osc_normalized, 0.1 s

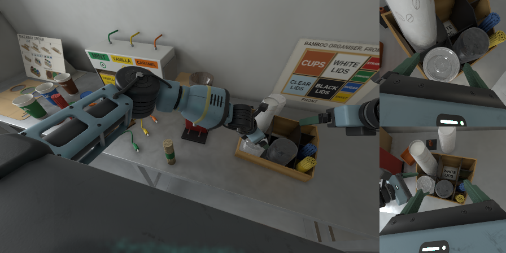R 522 -278 277, 56 16 -81, 28 -96 0, 98. L 554 -142 118, 41 -51 -76, -79 -62 -1, 107. Base. Head 17 49. Camera 122 22 593, 63 19 -75, 29 -96 0

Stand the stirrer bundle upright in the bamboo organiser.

[-0.047, 0.123, -0.029, 0.002, -0.006, 0.049, -0.76, -0.016, 0.111, 0.062, 0.000, -0.001, 0.056, -0.89, 0.000, 0.000, 0.000, 0.000, 0.000]
